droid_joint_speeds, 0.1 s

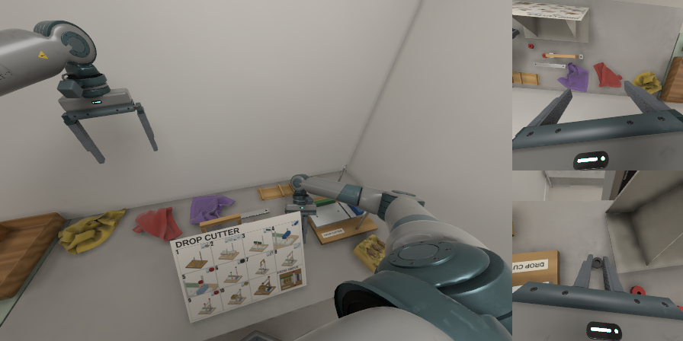R joints 30 57 -50 92 91 -100 54, 380 -390 844, -54 28 -79, 46 89 0, 24. L joints 106 20 -87 74 -77 102 -124, 682 99 1285, 0 0 -100, 0 100 0, 128. Torso joints 835. Base. Camera 132 -41 1570, 68 -35 -65, -46 -89 0

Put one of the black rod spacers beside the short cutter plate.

[0.09, 0.04, -0.03, 0.06, 0.00, -0.21, -0.26, 0.92, 0.00, 0.00, 0.00, -0.01, 0.00, 0.00, 0.00, 0.00, 0.000, 0.000, 0.000, 0.00]
